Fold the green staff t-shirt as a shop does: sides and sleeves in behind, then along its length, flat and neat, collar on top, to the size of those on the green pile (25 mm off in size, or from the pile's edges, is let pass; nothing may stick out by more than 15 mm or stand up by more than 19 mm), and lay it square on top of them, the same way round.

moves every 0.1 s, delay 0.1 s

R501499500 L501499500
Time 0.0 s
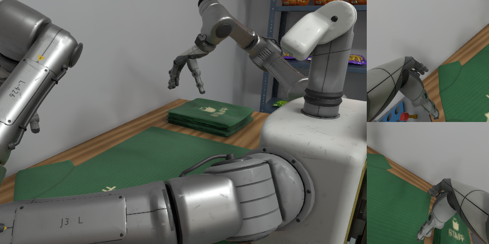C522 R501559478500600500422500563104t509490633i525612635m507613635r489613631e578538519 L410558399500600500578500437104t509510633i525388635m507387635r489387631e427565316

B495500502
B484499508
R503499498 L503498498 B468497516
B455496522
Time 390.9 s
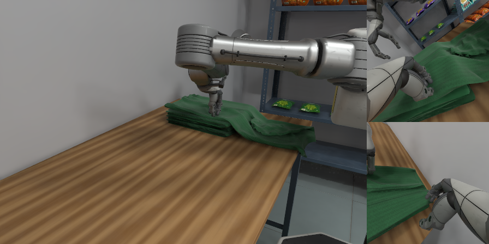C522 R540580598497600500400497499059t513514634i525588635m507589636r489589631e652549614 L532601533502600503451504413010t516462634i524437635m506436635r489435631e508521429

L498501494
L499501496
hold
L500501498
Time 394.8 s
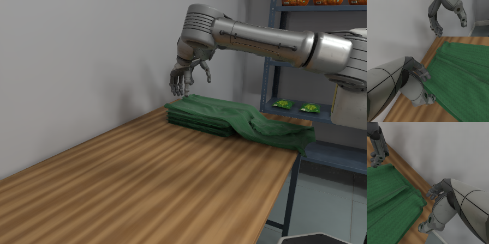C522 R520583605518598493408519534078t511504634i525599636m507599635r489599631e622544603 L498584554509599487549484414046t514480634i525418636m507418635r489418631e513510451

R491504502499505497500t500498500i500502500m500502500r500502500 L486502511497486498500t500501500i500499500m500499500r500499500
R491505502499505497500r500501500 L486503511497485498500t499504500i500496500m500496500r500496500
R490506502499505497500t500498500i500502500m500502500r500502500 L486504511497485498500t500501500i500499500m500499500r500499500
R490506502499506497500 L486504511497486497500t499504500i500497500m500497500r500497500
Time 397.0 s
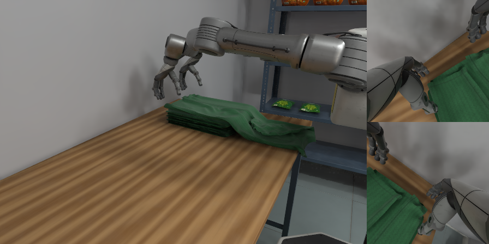C522 R509589608527595484419531549086t510500634i525602636m507602635r488603631e605542591 L484589566526595484581469451086t510500634i525397636m507398635r488397632e523518477

R500502499499501499500r500499500 L499502499i500501500r500501500
R500505500499501498500t500501500i499499500m500499500 L498504500499500499500
R499507500499500498500t500507501i499496501m500498500r500498500 L497506501499500498500t500498500m500502500
R499508499499499498500t500501500i500499500r500499500 L496508501499500498500t500496501m500501500r500501500
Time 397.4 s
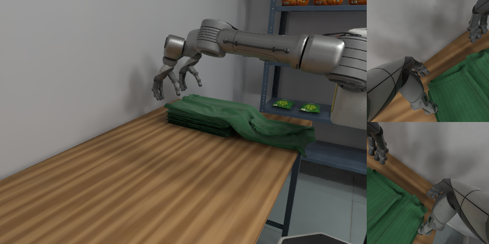C522 R509590608528594483420533549086t510500634i525602636m507602635r488602631e603542589 L483590566528595483581468451086t510500633i525398636m507398635r488397632e525520479

R499509499499500498500t500501500i500499500r500498500 L497509501499500499500t500492501i500503500m500502500r500503500
R500509500t500506500i500497500m500498500 L497510500499500499500t500499500i500502500m500502500r500502500
R500510499500500499500t500499500i500500499m500497500r500497500 L498510500t500498500m500501500r500503500
R501510500499500499500i500501500m500499500r500498500 L499509499t500492500i500504501m500503500
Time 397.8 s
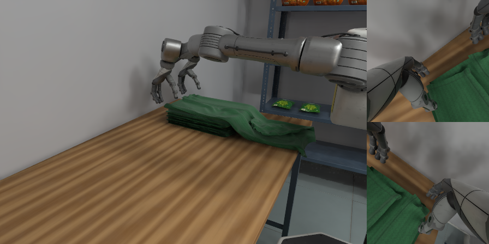C522 R508594609530593481420536549080t511504635i525599636m507600635r488600631e600542586 L481594567531593482580464452078t511495634i525400636m507400635r488400632e528525484

R501510499t499502500i500499500m500498500r500497500 L500509499500500500500t500499500i500502500r500502500
R501509498t500497499i500498500r500499500 L500509498t500501500i500500499m500501500r500502500
R502510498t500501499i500496500m500496500r500497500 L501510498t500496500i500503500m500502500r500503500
R502510499t500501499i500497500 L502510497t500499500i500500499m500503500
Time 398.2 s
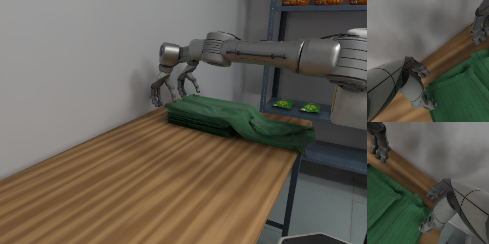C522 R508599609532593480421537548077t511504635i525598636m507598635r489598631e599544583 L480598568531593481580463452074t511493634i525403636m507402635r489402631e530529488

R503511498t501504500i500496500m500496500r500496500 L503510497501500501500t500498500i500503500m500505500r500504500
R503511497501500501500t501505500 L503510497501500502500t500502500i500499500m500500499r500504500e500504497
R504510497t500505500r500495500e503506500 L504510496502500503500t500496500i500503501m500501500r500505500
R504506498501500501500t500511500i500495500m500497500r500495500e501501500 L504505496t500501499i500502500m500502500r500501500
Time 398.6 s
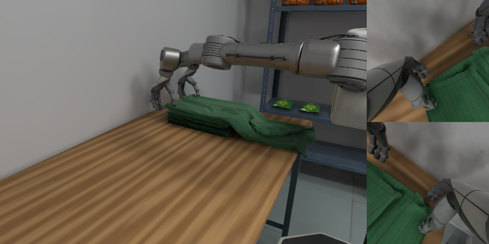C522 R508604609531593481421537548071t511506634i525593636m507593635r489594631e599547584 L480603568530594482580465451069t512491634i525404635m507406635r489407631e530531487

R504501498t500502500i500498500m500497500r500498500 L504501496t500498500i500504500m500505501r500503500
R504503497t501504500i500496500m500496500r500498500 Lt501497500i500503500m500505500
R503502497499500499500t500504500i500499500m500499500r500496500 L503500498500500499500t501496500i500504500m500505500r500504500
R503502497499500498500t500501500m500499500r500499500 L503501498499500499500t501496500i500504500m500504500r500503500
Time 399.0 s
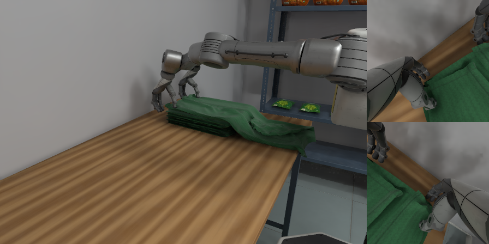C522 R509605608530593482420536549063t512511634i525590636m507590635r489590631e601548585 L481605567528594483581467451064t512489634i525408636m507410636r489410631e528529484

R503502497499500498500t501504500i500497500m500496500r500497500 L503501497499500498500t501496500i500504500m500504500r500503500
R504502497498500498500t501505501i500495500m500495500 L504500497499500498500t501496500i500505500r500502500
R504502497498500497500r500497500 L504501498499500498500t500498500i500501500r500503500
R503502497t500503500i500499500m500499500r500496500 L503500498499500498500t500492499i500504499m500503499r500506500
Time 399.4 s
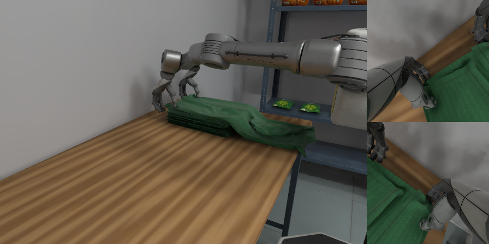C522 R510605608534592479421539548056t513514634i525586636m506586636r489586631e599547583 L482605566531593482580464452056t513486634i525413636m507415635r489414632e528530485

R502501497499500499500t501510499i500497499m500498499r500495500 L502500498t501497500i500501500m500501500r500501500
Rt500504500i500497500r500498500 L502500498499500499500t500495500i500503500m500501500r500501500
R502500497500500500500t501512499i500493499m500496499r500496500 Lt501488499i500508499m500503499r500503500
R502501498t500507499i500498500m500499500r500500499 Lt501481498i500512499m500506499
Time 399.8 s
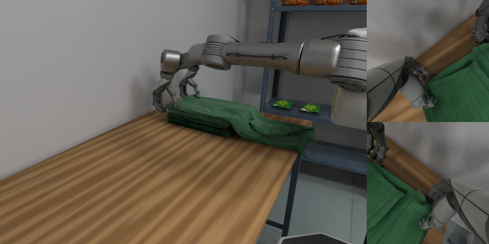C522 R510606608536590477423543547053t513514634i524583635m506583635r489582631e597546581 L482605566533592480579461452054t513485634i525414636m506416635r489417632e530532487

Rt501514498i500494499m500498500r500497500 Lt501481497r500504500
Rt501504500i500501500m500502501r500504500 Lt500500501i500501500m500496501r500495500
Rt501504500
Rt501505500i501502500r500504500 Lt499503501
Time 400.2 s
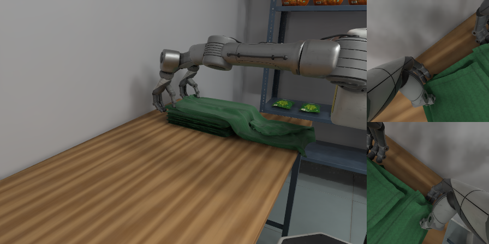C522 R510606608536591478423542547051t513515634i524583635m506582635r489580631e597546581 L482605566534592480579461453046t514480634i525415636m506420635r489420632e531532488

Rt501506500 Lt500503500
Rt501507500i500501500
Ri500499500
Rt501508500i500499500 Li500503500
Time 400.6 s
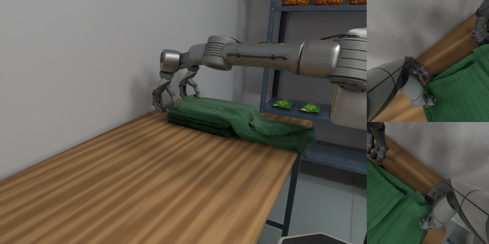C522 R510606608536591478423543547054t513514634i525584635m506583635r489584631e597546581 L482605566534592480579461453052t513483634i525414636m506416635r489415632e531532488

Rt501509500
Rt502510500
R501501497 Lt500499500i500503499
Rt502510500 Lt500498500i500504499
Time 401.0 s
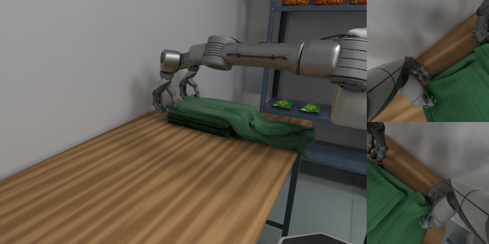C522 R510606608536590478423543547052t513515634i525583635m506583635r489584631e597546581 L482605566534592480579461453053t513485634i525415636m506416635r489415632e531532488

hold
Rt502511499
Lt500497500
hold
Rt502512499 Lt501496499i500504500
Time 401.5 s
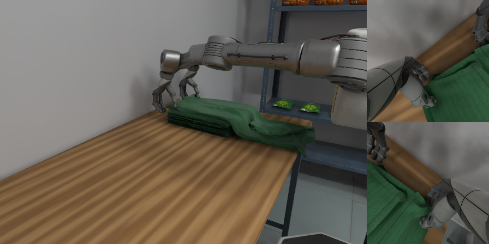C522 R510605607536590478423543547052t513515635i525584635m506583635r489584631e597546581 L482605566534592480579461453053t513485634i525415635m506416635r489415632e531532488

Lt501495499i500505500
Rt502513498
Rt502514498 Li501505500
Lt501496500
hold
Rt502513498
Rt502514498 Lt501495500i500506499
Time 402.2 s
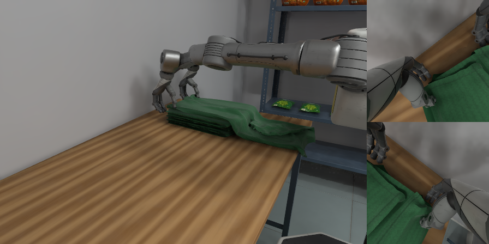C522 R510605607536590478423543547050t513518634i525584636m506583635r489584631e597546581 L482605566533592480579461453051t513483634i525415635m506416635r489415632e531532488

hold
Ri500499501
Lt501495500
Ri500498500
Li499506500
hold
Lt501494500
Ri500497500
hold
Li500507499
Ri500497499
Lt501494500
Rt502514499
hold
Ri500496500 Lt501493499
hold
Lt501493499
Lt501493499
hold
Ri500495499
Li501508498
hold
Rt503515498
Li500508499
hold
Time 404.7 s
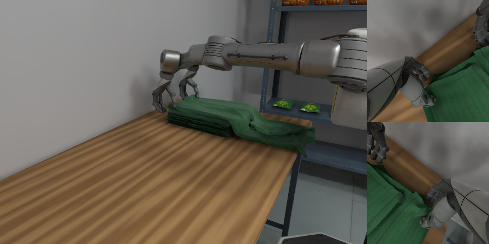C522 R510605607537590478423543547050t513517634i525584635m506583635r489584631e597546581 L482605566534592480579461453051t513483634i525415635m506416635r489415632e531532488

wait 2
Rt503516498i500494500 Lt501495500i499504500m500501500r500503500
R502502499500500500500t502509499i500498500m500498500r500498500 L503499499t501492499m500502499r500506500
R503502498t501509499i500497500r500495500 L503499498t501486498i499507499m500504499r500505500
Rt501513498i500494499m500497499r500495500 L504499498500500500500t501486498i500508499
R504501497500499500500t502519497i499490499m500496499r500496500 L504499498t501482497i500512499m500504500r500501500
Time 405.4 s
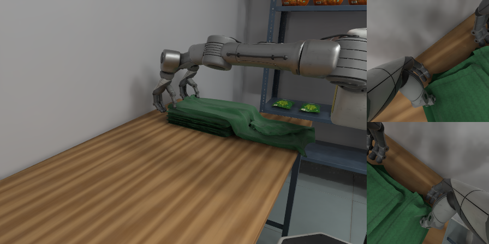C522 R510605607537590477423543547050t513517634i525585635m506582635r489581631e596545580 L482605566534592480579461453047t514480634i525414635m506419634r489420632e530532488

Rt502519497 L505499498500500499500t501486498i500512499m500502500r500501500
R505501497499500500500t502520496i499488498m500497499 L505499497t501484497i499514499m500503500r500502500
R505501497t501517497i500489499m500498500r500499500 L505499498t500488498i499514499
R505501496500500501500t501518497i500487499m500498500r500499500 L505499498501501501500t500487497i499515498m500504499r500502500
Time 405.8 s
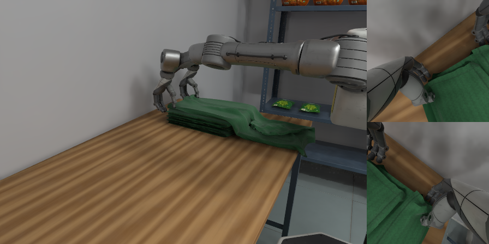C522 R511605607538590477424544547043t514522634i524586635m506577634r489578631e597546581 L483605566535591479579459453041t515474633i524413636m506420635r489422632e530531487

R505500496501499502500t501515497i500488498m500499500r500499500 L505498497502501503500t500489498i500514498
R505500496502499503500t501517497i500486498m500498500r500499500 L505497497503501504500t501486497i500516498m500504499r500501500
R504499497502500505500t501515497i500487498m500499500r500499500 L505496498504500505500t500489498i500514498m500503499
R504498497503500506500t501517497i499485498m500498500 L504496498504500506500t501486497i500516498m500503499
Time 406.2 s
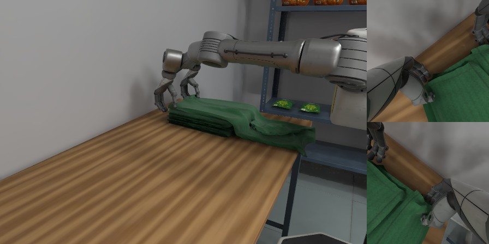C522 R512605607536591479423541548043t514523634i525586636m506577635r489577631e600547585 L484604565532593480580463452041t515474633i524413636m506421635r489423632e527528483

R504498497503499507500t501516497i500486498m500499499 L504496498505501507500t500488498i500515498m500502500
R503498497503499507500t501518496i500484498m500498499 L504497498505501506500t500487497i499516498m500503500r500502500
R502497498503499506500t501516497i500485498m500498499 L504497498504501504500t500490498r500503500
R502498497502499505500t501516497i500487498m500498500r500499500 L504497499503500503500t500489497i500512498m500504499r500504500
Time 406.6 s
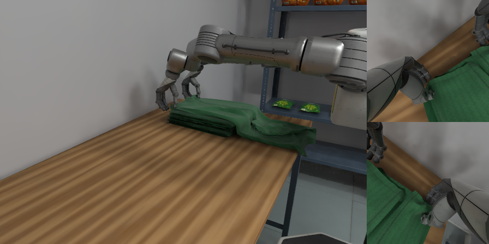C522 R513604606529594483420534550035t515527633i524581636m506576634r489576631e607549591 L485603565524596485582472450026t516467632i524423635m506425634r489425632e523524477

R503499498501499504500t500512498m500498500r500497500 L503499498502500502500t499497500i500505499m500503500r500504500
R503500497t501515497i500488498m500496500 L503499498502500502500t499496499i500506499m500503500r500503500
R503500497501499503500t501513497r500497500 L503498498t499495499i500507499m500503500r500503500
R503500496t500506499i500493499r500497500 L503498498501500501500t500493498i500508499m500503500
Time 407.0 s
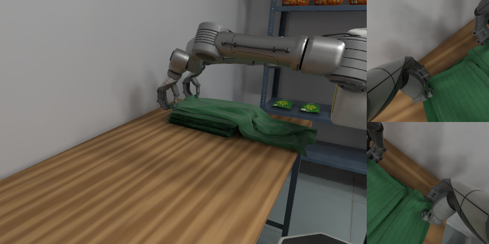C522 R513603606526595484419530550023t516535632i524576635m506572634r489573631e610550593 L486603564520597488583476450017t517461631i524427635m506429634r489429632e521522474

R503501497501500502500t499504499i500494499m500498500r500496500 L503498498501500501500t500492498i500509498m500503500r500502500
R503501497501500502500t500505499i500493499 L503498498501501501500t500492498i500509498m500504500r500503500
R503500497501500502500t500507499m500498500r500498500 L502499498501501501500t499493498i500507498
R503499497501500503500t500508498i500491498m500498500r500498500 L502499498501500502500t499496499i500504499r500503500
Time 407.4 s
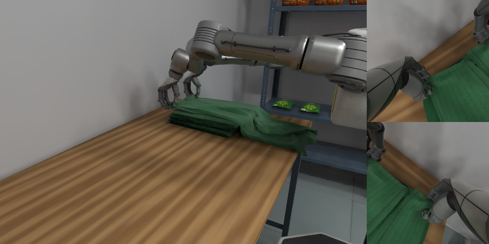C522 R514603605523596486418527550019t517537632i524574635m506570634r489569631e613551595 L486602564519598489583478449004t518455630i524435633m506433634r489432632e520521473

R503499497502500504500t500510498i499490498m500497500 L503499498t499499500i500503500m500502500r500503500
R503499497502500504500t500510497i499489498m500496500r500498500 L503499498501500501500t499498500i500504500m500502500
R503500497502499503500t500509497i499492498m500496499r500498500 L502498498501500501500t499499500i500502500r500502500
R502500498501499503500t500509497i500493498m500496499r500497500 Lt499496499i500504499m500503500r500502500
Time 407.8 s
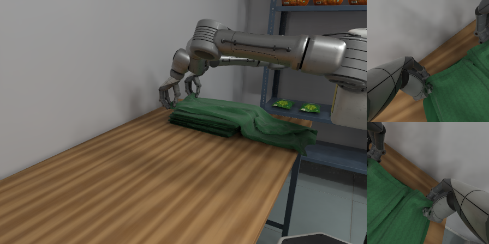C522 R514602605518598489417521551006t518544631i524566634m506566634r489567631e616553597 L487602564517598490584481449001t518453630i524438634m506435634r489436632e520520471

R501501499501500502500t500508497i500493498m500497499r500497500 L501499498500500501500t499501501i500501500m500501500r500502500
R501501499t500508497 Lt498503501i500500501r500502500
Rt500509497m500497500r500498500 Lt499502501r500502500
Rt500509497 Lt499501501i500501500
